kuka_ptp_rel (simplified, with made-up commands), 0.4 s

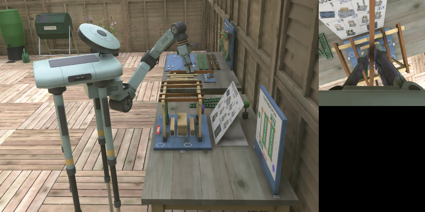R joints -36 121 48 88 60 110 -30, 622 -168 414, 18 -25 -95, -67 -74 6, 12. Torso joints 615. Base. Camera -192 -1806 962, 32 86 -39, 93 -36 -4

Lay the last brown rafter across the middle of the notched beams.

PTP_REL {A1 -7.37, A2 0.04, A3 0.08, A4 15.42, A5 -2.27, A6 -3.86, A7 -18.44}
GRIP(0.0)
